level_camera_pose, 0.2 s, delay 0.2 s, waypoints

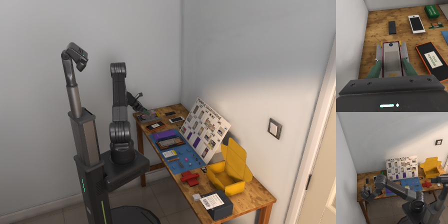R -187 1130 2025, 64 72 27, 39 0 -92, 59. Base. Camera 1195, -1 49 87, 100 1 0
R453783756564572527539500408059 B500500500

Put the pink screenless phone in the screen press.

R453789757564571528540499408053
